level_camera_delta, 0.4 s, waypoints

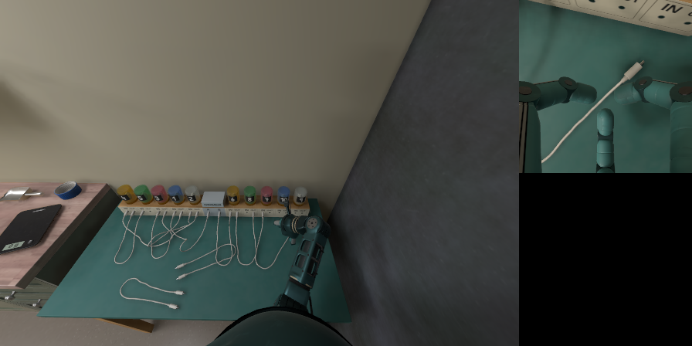R 130 741 420, 1 92 39, 94 12 -31, 22, tips 0 -19 137, 17 10 136, -17 10 136. Base. Head 17 43. Camera 801, 0 68 73, 100 0 0

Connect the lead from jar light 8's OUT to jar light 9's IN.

R522518511507486448500t500500500i500500501m500500501 B500500500 E499500
